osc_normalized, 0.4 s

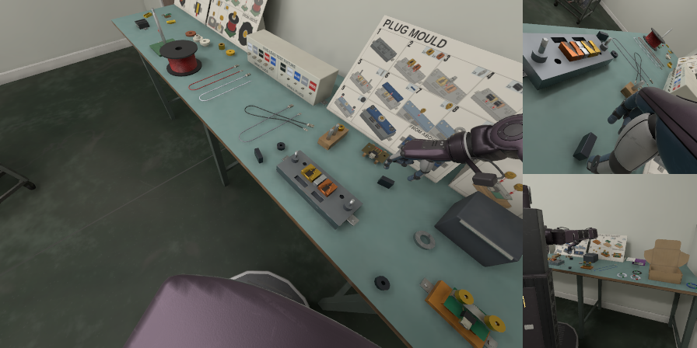R 519 -186 74, 0 0 -100, 23 97 0, 30, tips 13 10 105, 12 69 105, 5 36 62, -8 34 55, -18 32 50. Base. Camera 116 25 499, 51 22 -83, 40 -92 0

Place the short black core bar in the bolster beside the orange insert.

[0.013, 0.025, -0.245, 0.002, 0.002, 0.040, 0.25, 0.000, 0.000, 0.000, 0.000, 0.000, 0.000, 0.000, 0.000, 0.000, 0.000, 0.000, 0.000, 0.000, 0.000, 0.000, 0.000, 0.000, 0.000]
